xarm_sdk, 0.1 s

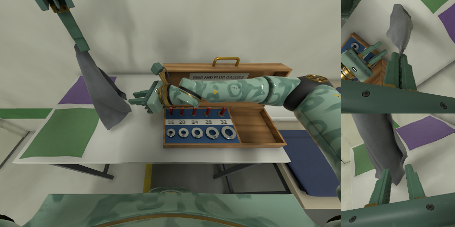R 436 131 173, 25 89 -37, 96 -28 -2, 24. L 440 210 355, 0 1 -100, 85 53 1, 2. Base. Head 0 54. Camera 149 0 479, 58 0 -81, 0 -100 0
right.set_servo_cartesian([435.8, 131.5, 173.0, -177.6, -68.2, 71.8])
right.set_gripper_position(189)
left.set_servo_cartesian([439.6, 210.4, 355.1, 179.7, -0.7, 121.9])
left.set_gripper_position(15)
base.move(0.0, 0.0, 0.0)
head.move(0.1, 54.4)

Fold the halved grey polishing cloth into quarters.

left.set_servo_cartesian([439.6, 210.4, 355.2, 179.7, -0.7, 121.9])
left.set_gripper_position(0)
base.move(0.0, -0.1, 0.0)
